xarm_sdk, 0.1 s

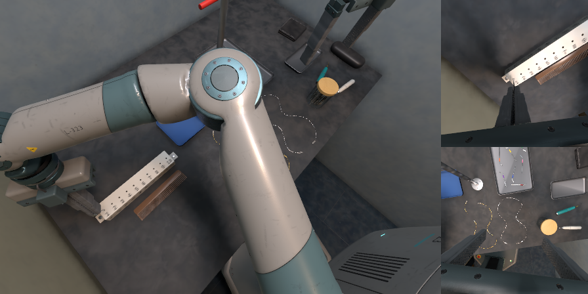R 550 -156 304, 0 0 -100, 0 -100 0, 128. L 508 498 88, -30 1 -95, -16 -99 4, 3. Camera 334 293 644, 30 -26 -92, -48 -87 9
right.set_servo_cartesian([550.3, -155.8, 303.8, 180.0, 0.1, 0.0])
right.set_gripper_position(850)
left.set_servo_cartesian([508.1, 498.1, 88.3, 177.8, 17.4, -10.1])
left.set_gripper_position(18)

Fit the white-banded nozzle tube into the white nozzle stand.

right.set_servo_cartesian([550.0, -155.5, 303.9, 180.0, 0.1, 0.0])
left.set_servo_cartesian([513.1, 496.4, 87.0, 178.3, 22.3, -10.0])
left.set_gripper_position(1)
